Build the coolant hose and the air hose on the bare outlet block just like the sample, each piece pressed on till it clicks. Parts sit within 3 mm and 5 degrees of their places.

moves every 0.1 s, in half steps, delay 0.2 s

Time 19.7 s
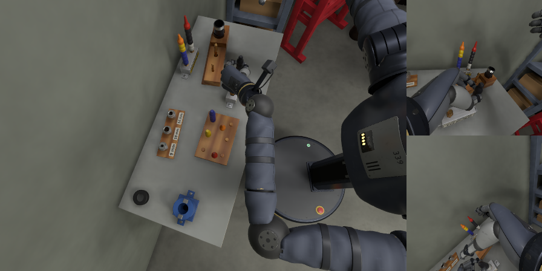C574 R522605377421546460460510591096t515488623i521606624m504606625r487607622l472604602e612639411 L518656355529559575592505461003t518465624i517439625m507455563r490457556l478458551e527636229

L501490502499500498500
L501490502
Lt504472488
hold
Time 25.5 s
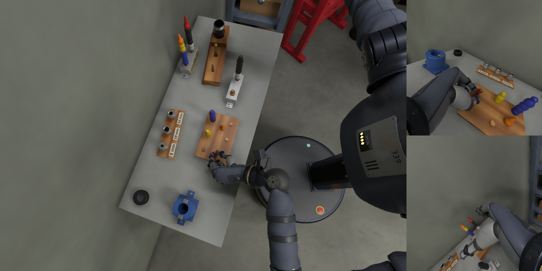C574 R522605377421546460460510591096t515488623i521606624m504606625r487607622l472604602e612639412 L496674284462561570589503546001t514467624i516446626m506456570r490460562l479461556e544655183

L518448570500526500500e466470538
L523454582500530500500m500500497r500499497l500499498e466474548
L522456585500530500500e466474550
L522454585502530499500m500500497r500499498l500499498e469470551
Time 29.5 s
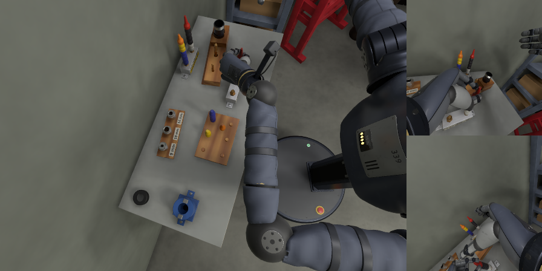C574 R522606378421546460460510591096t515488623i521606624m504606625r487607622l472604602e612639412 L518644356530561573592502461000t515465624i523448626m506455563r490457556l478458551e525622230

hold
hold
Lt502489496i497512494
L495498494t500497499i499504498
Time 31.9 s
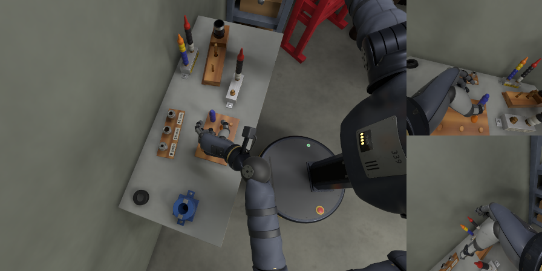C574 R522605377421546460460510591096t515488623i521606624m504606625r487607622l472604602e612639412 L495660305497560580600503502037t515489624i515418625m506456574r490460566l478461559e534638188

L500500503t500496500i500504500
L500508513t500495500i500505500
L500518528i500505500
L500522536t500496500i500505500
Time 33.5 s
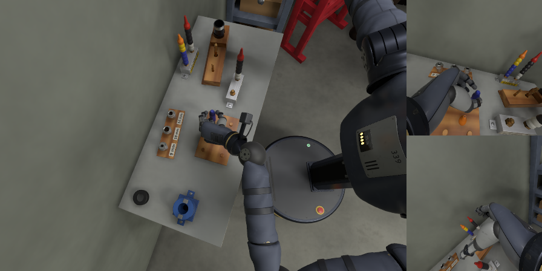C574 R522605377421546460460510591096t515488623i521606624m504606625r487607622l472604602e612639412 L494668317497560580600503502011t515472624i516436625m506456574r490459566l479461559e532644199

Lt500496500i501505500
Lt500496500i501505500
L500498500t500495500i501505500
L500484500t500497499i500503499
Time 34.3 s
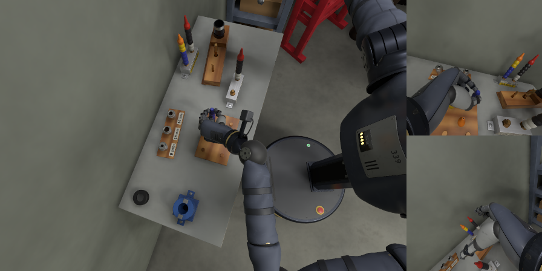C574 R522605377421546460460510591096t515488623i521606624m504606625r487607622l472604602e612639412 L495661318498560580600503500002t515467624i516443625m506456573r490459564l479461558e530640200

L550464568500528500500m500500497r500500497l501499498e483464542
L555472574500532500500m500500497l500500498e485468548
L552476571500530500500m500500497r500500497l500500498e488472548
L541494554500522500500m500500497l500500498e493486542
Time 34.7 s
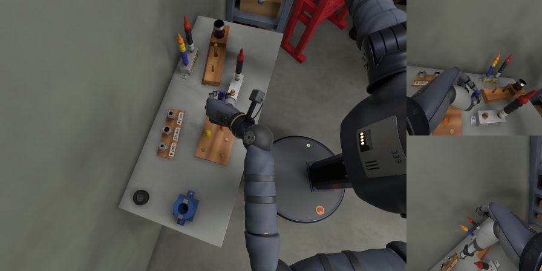C574 R522605377421546460460510591096t515488623i521606624m504606625r487607622l472604602e612639412 L506652332514560579598503481002t515466624i516443625m506456569r490460561l479460555e526631209

L528512534500514500500e499504527
L513512516500508500500m500500497r500499497l500499498e500506513
Le500500503
L500500500
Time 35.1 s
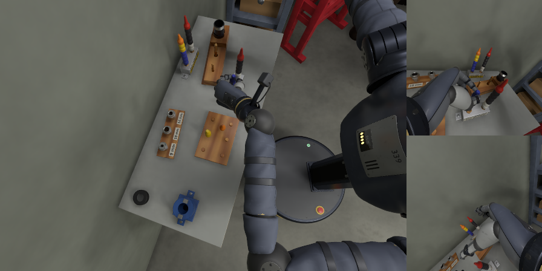C574 R522605378421546460460510591096t515488623i521606624m504606625r487607622l472604602e612639412 L512652340524560576595503469002t515466624i516443625m506456566r490460559l479460553e525630215

Lm500499498r500499499l500499499
L502500499t502486496i503514495
L503508497t502485495i503515494r500499499
L504514499r499499499
L504516499
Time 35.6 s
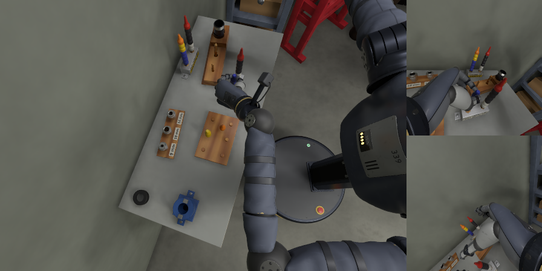C574 R522605378421546460460510591096t515488623i521606624m504606625r487607622l472604602e612639412 L513652340524560576595503469002t515466624i517443625m507455563r490458557l478459551e525631215

L503516500t502490497i501510496r500499499
L500516500t502494498i500506498
L500516500r500499500
L499518498
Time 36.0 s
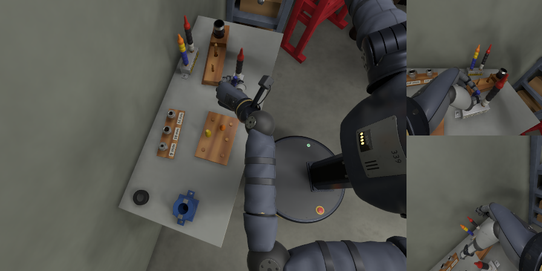C574 R522605377421546460460510591096t515488623i521606624m504606625r487607622l472604602e612639412 L513656340523560576595503469002t515466624i517443625m507455563r490457556l478458551e526634215

L497520497r500500501
L499522498
L502528499i501507498e504516499
L502536499t499491498i501509497e504516499
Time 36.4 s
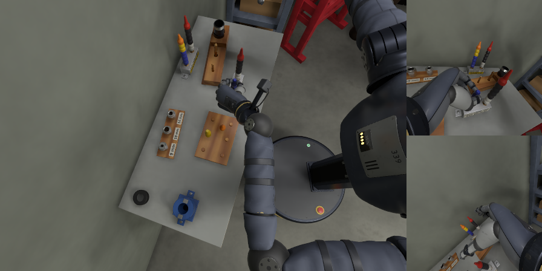C574 R522605377421546460460510591096t515488623i521606624m504606625r487607622l472604602e612639412 L513659340524560576595503468003t517467624i517443625m507455563r490457556l478458551e527636215

L499538498t497489497i501512496r500500499e504518499
L497528500t494486496i502517494e504516499
L500508500t497483495i503519493e501504502
L503486500500500500500t500486496i502514495e497488503
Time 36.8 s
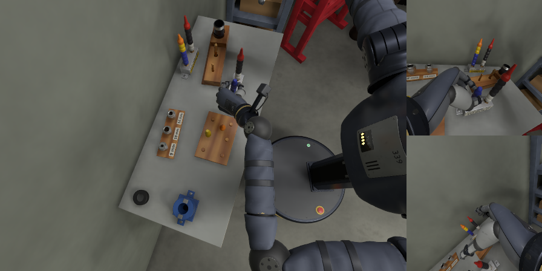C574 R522606377421546460460510591096t515488623i521606624m504606625r487607622l472604602e612639412 L513665340524560576595503469006t517469624i516441626m507455563r490457556l478458551e528640215

L501470502t500484495i502516494e494478502
L500464503t501483495e493472503
L501470502t502483495i503517494
hold
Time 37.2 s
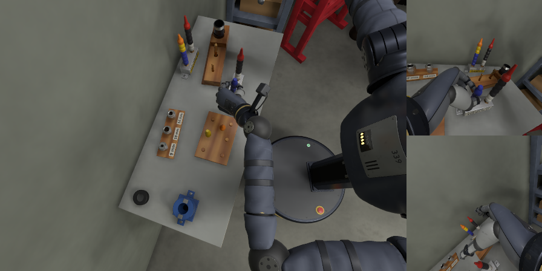C574 R522605377421546460460510591096t515488623i521606624m504606625r487607622l472604602e612639412 L513661340524560576595503469006t515469624i516441626m507455563r490457556l478459551e527636215

L500494500
Lt501483494i503518493
hold
Lt502479493i504521491
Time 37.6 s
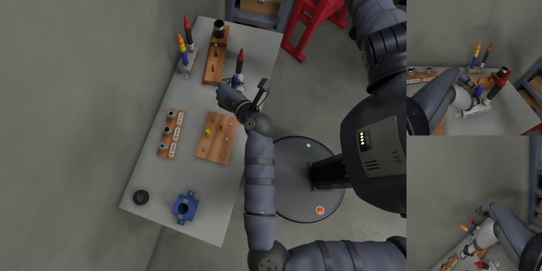C574 R522605377421546460460510591096t515488623i521606624m504606625r487607622l472604602e612639412 L513658340524560576595503469005t515468624i516441626m507455563r490457556l478459551e526634215

L499508498t504471488i506529486
L499516498t503469487i505530485
L499520498t504469487
L499518498
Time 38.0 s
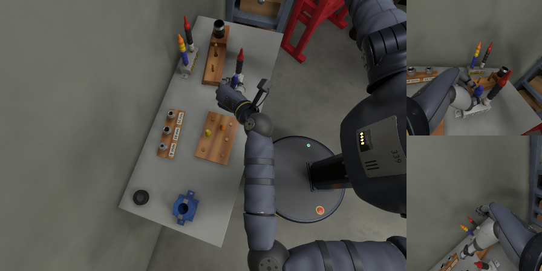C574 R522605377421546460460510591096t515488623i521606624m504606625r487607622l472604602e612639412 L513659340524560576595503469005t515468624i516442626m507455563r490457556l478459551e526635215

L500516500
L500514500
L500516500
L499520498
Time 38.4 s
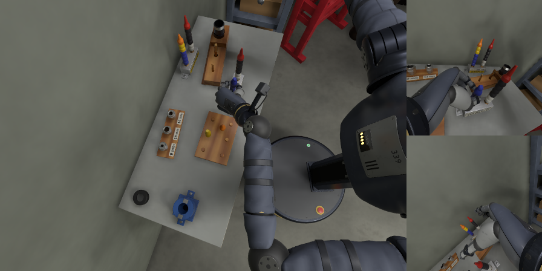C574 R522605377421546460460510591096t515488623i521606624m504606625r487607622l472604602e612639412 L513663340524560576595503469005t515468624i516442626m507455563r490457556l478459551e527638215

L499524498
L500530497
L502538499
L502544499
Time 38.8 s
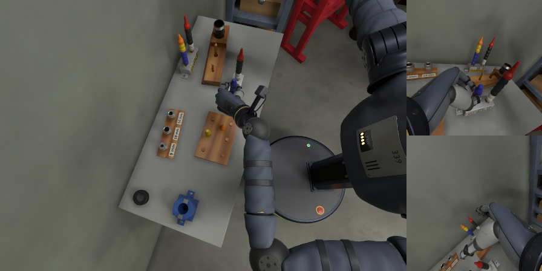C574 R522605377420546460460510591096t515488623i521606624m504606625r487607622l472604602e612639412 L513665340523559577595504468004t517468624i517442626m507455563r490457556l478459551e528641215

L502544499
L500540500e501504504
L500524500e498496504
L500508503e497490505
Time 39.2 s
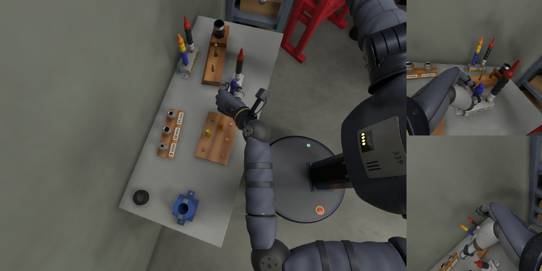C574 R523605377420546460460510591096t515488623i521606624m504606625r487607622l472604602e612639411 L513666340523558578595505468004t519467624i518441626m507455563r490457556l478459551e528642214

L500498503e495486504
L500490500
L500488500
Lt503473489i505528487
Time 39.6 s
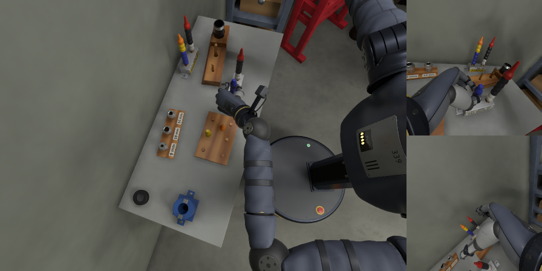C574 R522606378421546460460510591096t515488623i521606624m504606625r487607622l472604602e612639412 L513665340524560576595503469004t516467624i516441626m507455563r490457556l478459551e528639215

Lt504470487i506530485
hold
Lt503477491i504524490
L500494497t501492498i501508498
L499494498t500501500i499499500
L500496500t499502500i499498500
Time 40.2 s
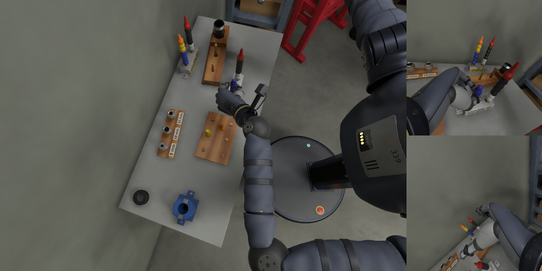C574 R522605378421546460460510591096t515488623i521606624m504606625r487607622l472604602e612639412 L513665340524560576595502469005t516468624i517441626m507455563r490457556l478459551e527639215

Lt501502499i500497499
L501502494t501503499i499497499
L498500491t501510500i499488499m500502503r500500503l500500503
L493488475t500519500i499480499m500501504r500501504l500501503
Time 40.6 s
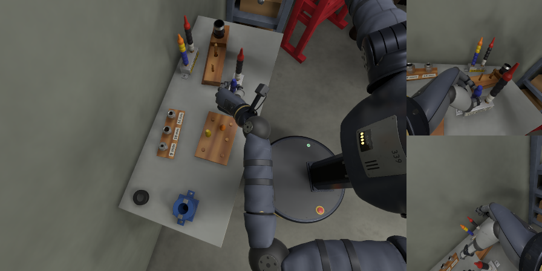C574 R522605377421546460460510591096t515488623i521606624m504606625r487607622l472604602e612639411 L513664340523560576595503469011t515472624i515437625m507455563r490457556l478459551e527639215

L485476456500498500500t500515500i500483500m500501507r500502507l501502506
L476482435500494500500m500500506r500501504e502476439
L467494421500490500500t500502500m500500506r500499503l500500503
L462508415499486498500m500500504r500500502l500500502
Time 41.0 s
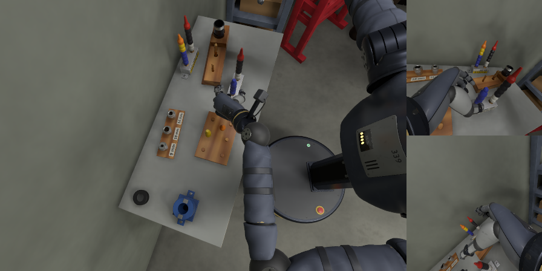C574 R522606378421546460460510591096t515488623i521606624m504606625r487607622l472604602e612639411 L509661331522560577596503471036t515488624i515418625m507456570r490459562l479461557e528635206

L459518415499484498500
L458524416500482500500
L459524417500482500500m500500501r500501501l500500501e528510436
L462524418500484500500r500501501e529504441
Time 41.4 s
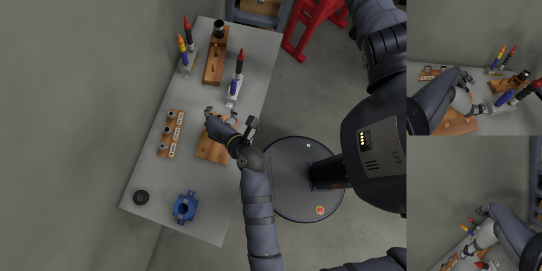C574 R522605377421546460460510591096t515488623i521606624m504606625r487607622l472604602e612639412 L500664312512560579598503483037t515489624i515417625m507456574r490459564l478461559e533638191

L460522419500484500500r500501501e532508444
L466520430500486500500r500500501e528506455
L473516445500490500500
L486510470498494501500
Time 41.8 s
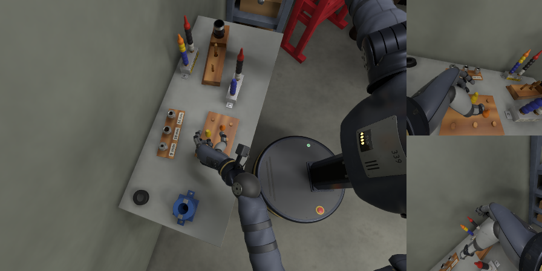C574 R522605377421546460460510591096t515488623i521606624m504606625r487607622l472604602e612639411 L492668297504560580600503493037t515489624i515417625m507456574r490460565l478460559e538639181

L495504491
hold
hold
L501508514t500496500i500505500
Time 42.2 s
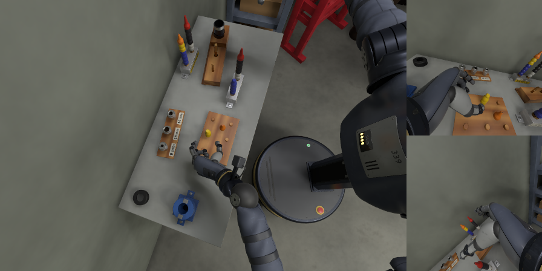C574 R522605377421546460460510591096t515488623i521606624m504606625r487607622l472604602e612639412 L489670291500561579600503497037t515489624i515417625m507456574r490460566l478460559e541639176

L501518530t500495500
L500522536i500505500
L500520536t500496500i500505500
L501518530t500497500i500505500
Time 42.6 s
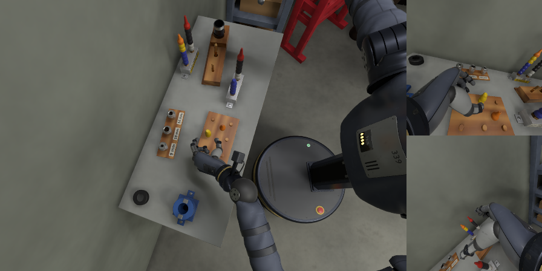C574 R522605377421546460460510591096t515488623i521606624m504606625r487607622l472604602e612639412 L489673296501561579600503497030t515485624i515422625m507456574r490460566l478460559e539643181

L502516524t500496500i500505500
L501512517t500496500i500505500
L500508513t500496500i500505500
Lt500496500i500505500
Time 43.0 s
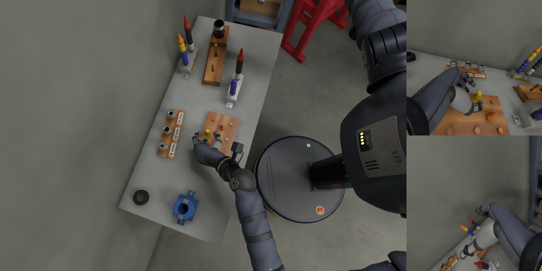C574 R522605377421546460460510591096t515488623i521606624m504606625r487607622l472604602e612639412 L490677302501561579600503497023t515481624i515428625m507456574r490460566l478460559e538647186

Lt500496500i500505500
Lt500496500i500505500
Lt500496500i500505500
Lt500496500i500505500
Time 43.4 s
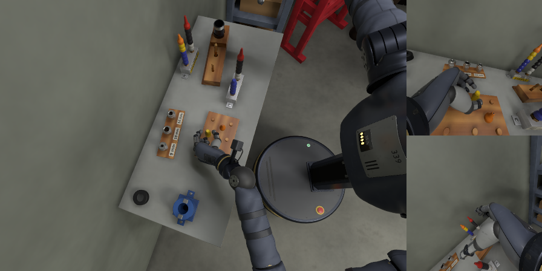C574 R522605377421546460460510591096t515488623i521606624m504606625r487607622l472604602e612639412 L490677303500561579600503497016t515476624i515434625m507456574r490460566l478460559e538648187

Lt500496500i501505500
Lt500496500i501505500
Lt500496500i501505500
Lt500496500i500505500
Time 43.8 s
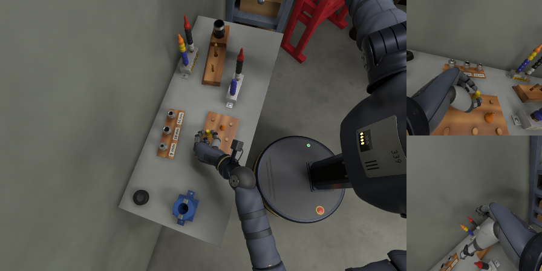C574 R522605377421546460460510591096t515488623i521606624m504606625r487607622l472604602e612639412 L490677303500561579600503497008t515471624i516440626m507456574r490460566l478460559e538648187

L500498500t500496500i500505500
L500484500t500499500i500502500e493482498
L501466502t500494498i501507497m500500499r500500499l501500499
L506446511t501488496i502512495m500500497r500500497l501500497
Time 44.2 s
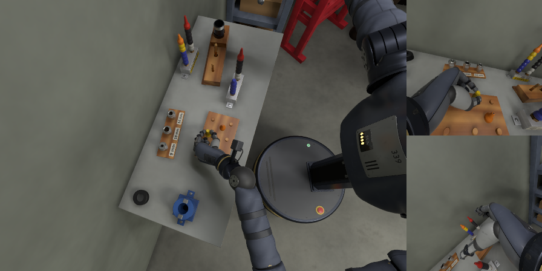C574 R522605377421546460460510591096t515488623i521606624m504606625r487607622l472604602e612639412 L490676303500561580600503497004t515469625i516443626m507456574r490460566l478460559e537646187

L513432523500502500500t501485495i502514494
L528432544500506500500i502513495m500500497r500500497
L537440562500508500500m500500497r500500497l500500498e471466544
L542446571500508500500m500500497l500500498e470464555
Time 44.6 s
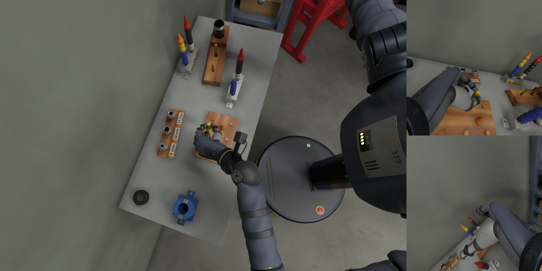C574 R522605377421546460460510591096t515488623i521606624m504606625r487607622l472604602e612639412 L493662308502561580600503495002t515468624i516445625m507456571r490460563l479460557e534640190

L543446573500508500500m500500497r500500497l500499498e474470560
L545446572500510500500t502486496m500500497r500500497l501499498
L544448570500510500500
L541448570500508500500m500500497r499499498l500499498
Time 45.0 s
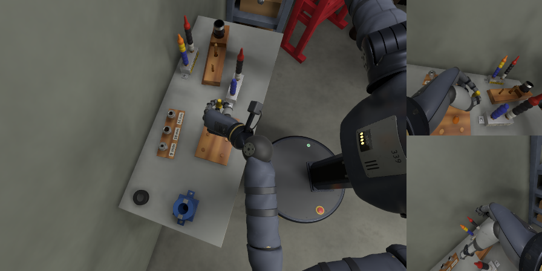C574 R522605377421546460460510591096t515488623i521606624m504606625r487607622l472604602e612639412 L503651324507561579599503489002t515468624i516445625m507456567r491460559l479460554e528633203

L538454567500508500500e487468567
L533478553500506500500m500500497r499499498l500499498e493482552
L523498535500504500500e498498532
L511504517e500504516
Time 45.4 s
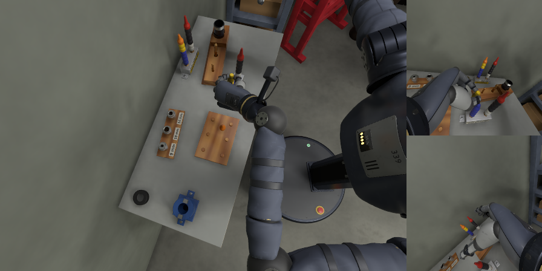C574 R522605378421546460460510591096t515488623i521606624m504606625r487607622l472604602e612639412 L511642338512561578598503483002t515468624i516445625m507456564r490459557l478458552e525627216

Lm500499499r500498499l500500499e500500503
hold
hold
L502508499t502483495i503516494
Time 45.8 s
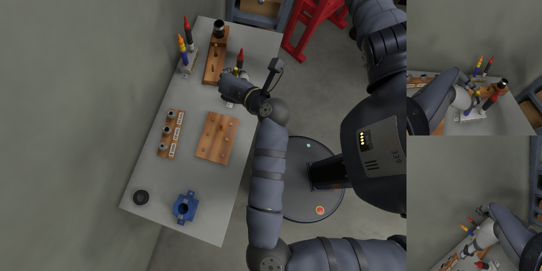C574 R522605377421546460460510591096t515488623i521606624m504606625r487607622l472604602e612639412 L513642340513561578598503482003t515468624i516445625m507455563r490458556l478458551e525627219

L503516497502500499500t503476491i504523489l500500501
L503518497t503476491i505524489
L502516499t503475490i504525488
L500514500
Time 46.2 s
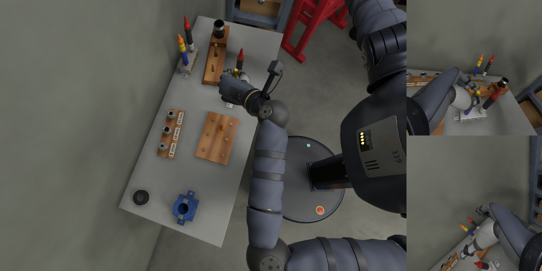C574 R522605377421546460460510591096t515488623i521606624m504606625r487607622l472604602e612639411 L513645340513560579598502482002t515467624i517445625m507455563r490457556l478458551e525630218

L499514498
L497516500
L497518500
L499522498
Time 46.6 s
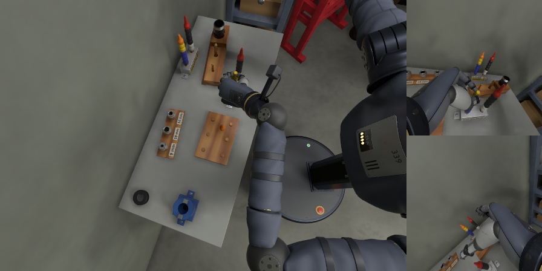C574 R522605377421546460460510591096t515488623i521606624m504606625r487607622l472604602e612639411 L513649340513560579598502482002t515467624i516445625m507455563r490457556l478458551e526632218

L500530497
L502538499e503514497
L502544499e503512500
L500542500e503514500
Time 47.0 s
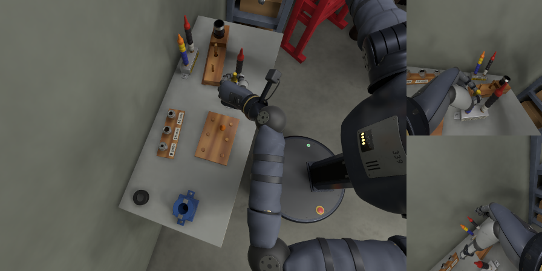C574 R523605377420546460460510591096t515488623i521606624m504606625r487607622l472604602e612639411 L513650340512559580598504482001t518466624i517444626m507455563r490457556l478458551e526634217

L500538500e503514503
L500524503
L500508503
L500496503
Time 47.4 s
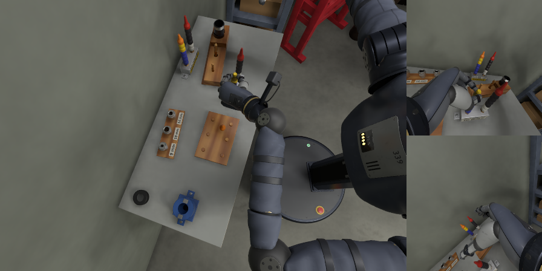C574 R523605377420546460460510591096t515488623i521606624m504606625r487607622l472604602e612639412 L513650340512559580598504482001t519466624i517444626m507455563r490457556l478458551e526634217

L501488502
L502488499
L502488499t502479492i504523489l501500499
L502490499500500500500t503476491i505526488
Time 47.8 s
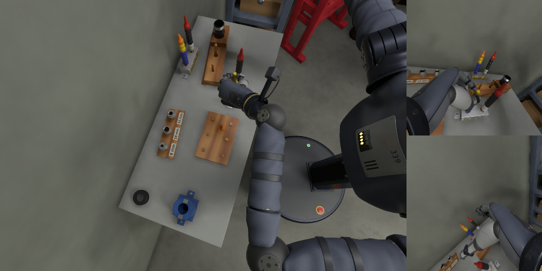C574 R522606378421546460460510591096t515488623i521606624m504606625r487607622l472604602e612639412 L513649340513560579598502482001t516466624i516444626m507455563r490457556l478458551e526633218

hold
Lt502482494i503520492
Lt501494498i501507498
L500494497t500501500i499499500
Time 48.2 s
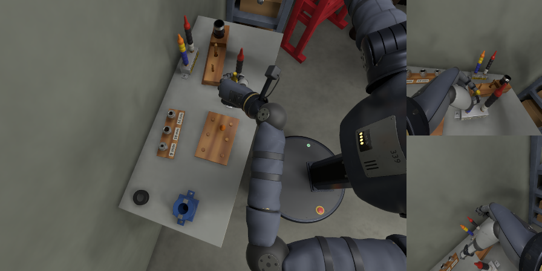C574 R522605378421546460460510591096t515488623i521606624m504606625r487607622l472604602e612639412 L513649340513561578598502482002t515466624i517444626m507455563r490457556l478458550e526632218

L500500497t502501499i498498499
L500504497t502502499i499497499
L499506496t501503499i499496499
L498502491t500512500i498485499m500501505r500502504l500501503
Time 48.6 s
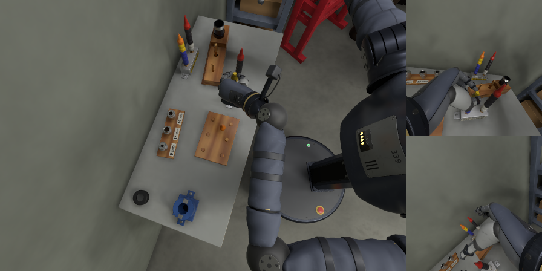C574 R522605377421546460460510591096t515488623i521606624m504606625r487607622l472604602e612639412 L513648340513560579598502482006t515469624i517441626m507455563r490457556l478458550e526632218

L497490477t500519501i499479500m500501504r500501504l501503504
L493480457i499481500m499501507r500502507l501502506e500482459
L487496436500498500500i500490500m499501507l500501503e504486435
L482520424m500500506r500500504l500500502
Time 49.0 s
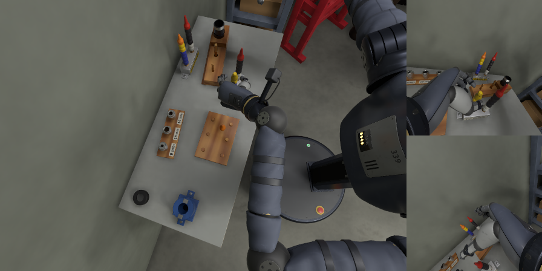C574 R522605378421546460460510591096t515488623i521606624m504606625r487607622l472604602e612639412 L512646335513561579598502482032t515485624i515421625m507456567r490459560l479461555e526631213

L480544424500498500500m500500504r500500502l500500502
L481556428500498500500r500500502l501501502
L482562430500496500500l500500502
L480562431r500500502l500500502e533528435
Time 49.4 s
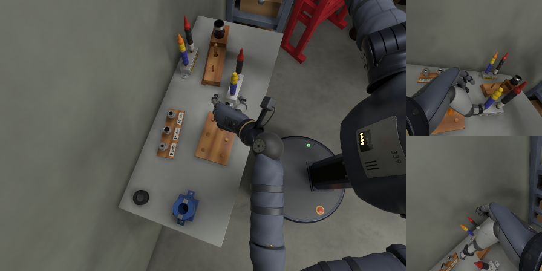C574 R522605377421546460460510591096t515488623i521606624m504606625r487607622l472604602e612639412 L508654318511560579599502484036t515489624i515418625m506457574r490459564l479461558e530635196

L482562433498498501500e532518438
L482558433498496501500
L485552443
L488540456500498500500
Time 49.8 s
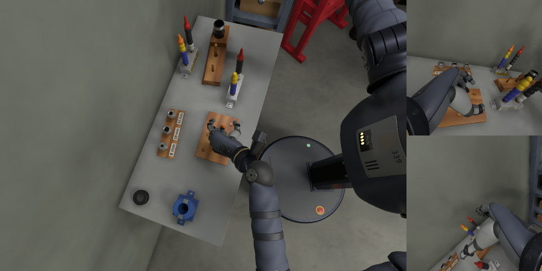C574 R522605377421546460460510591096t515488623i521606624m504606625r487607622l472604602e612639412 L503668303509561579599503487036t516489624i515418625m506457574r490459566l478461560e537641183

L493524475
L498508491
hold
hold
